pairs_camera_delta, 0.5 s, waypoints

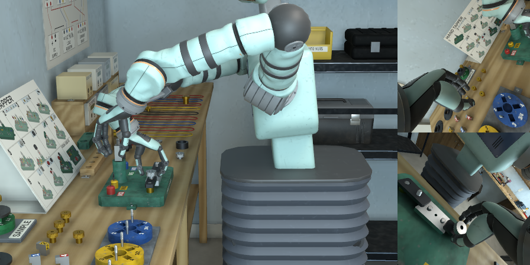R -126 103 1748, 2 97 26, 100 0 -7, 33, tips 13 16 105, 20 62 105, 5 62 105. L -181 40 1420, 1 97 26, 92 9 -38, 19, tips 13 -23 105, 20 -55 105, 5 -55 105. Base. Camera 617, -1 -97 -26

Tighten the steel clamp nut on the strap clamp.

R: position x=+1 y=+0 z=-1 rotation rx=+0.2 ry=+0.0 rz=+0.1 grip=-13 thumb thumb_x=+0 thumb_y=+4 thumb_z=-1 index index_x=+0 index_y=-9 index_z=+0 middle middle_x=+0 middle_y=-9 middle_z=+0 | L: position x=+0 y=+0 z=-1 rotation rx=+0.1 ry=+0.0 rz=+0.1 grip=+1 thumb thumb_x=+0 thumb_y=+0 thumb_z=+0 middle middle_x=+0 middle_y=-1 middle_z=+0 | base forward=+0 left=+0 turn_left=+0.0
